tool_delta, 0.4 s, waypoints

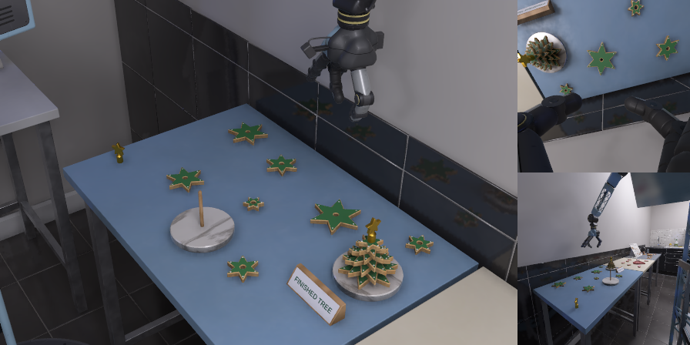R 175 692 1232, 0 100 -1, -29 1 96, 58, tips 0 -42 165, 30 125 157, 0 39 168, -30 125 157. Camera 971, 0 57 82, 100 1 0

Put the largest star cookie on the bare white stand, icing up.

R500501596500500500501t500500500i500500501m500501500r500500501
